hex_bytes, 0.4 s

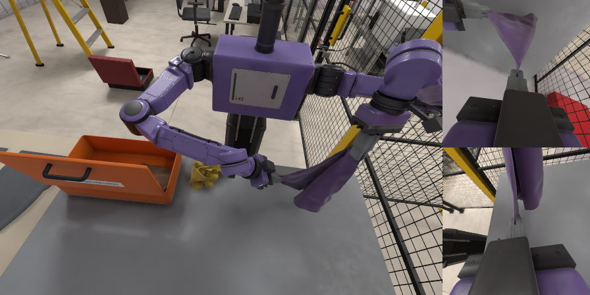R 215 586 341, 77 63 13, 9 9 -99, 2. L 361 390 304, -5 96 -26, 98 9 15, 2. Base. Camera 1657, 4 78 62, 100 -4 0

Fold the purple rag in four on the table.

7FE7517017E06B8888FFF87487A8487838CD58DFEC800800800
